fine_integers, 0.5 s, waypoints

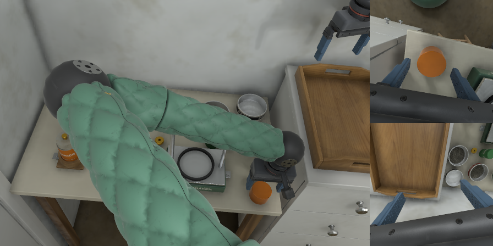R 696 -253 1148, 0 0 -100, 0 100 0, 110. L 499 -30 840, 0 0 -100, 33 94 0, 80. Base. Camera 165 368 1709, 56 -22 -80, -28 -96 7
69564,-25297,114795,5,-31403,-26,11000,49930,-3026,83978,-5248,-30967,-21,7989,0,0,0

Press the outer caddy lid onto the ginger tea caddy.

69569,-25282,114790,4,-31398,-29,11000,49836,-2926,81204,-5250,-30968,-19,7989,-2,-1,-3
